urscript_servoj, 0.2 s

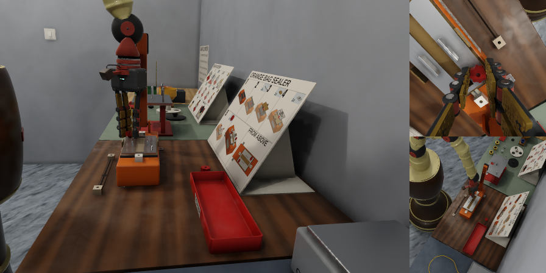R joints 15 15 44 101 1 19 -49, 472 -117 88, 0 0 -100, -55 84 0, 23. Torso joints 259. Base. Camera 242 -908 312, 50 82 -28, 86 -51 5
servoj([0.2629, 0.2681, 0.7700, 1.7602, 0.0135, 0.3366, -0.8538])
rq_move(210)
set_torso([0.259])
set_base([0.000, 0.000, 0.0000])

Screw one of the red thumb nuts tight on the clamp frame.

servoj([0.2635, 0.2698, 0.7662, 1.7621, 0.0124, 0.3447, -0.3733])
rq_move(220)
set_base([0.000, 0.000, 0.0003])
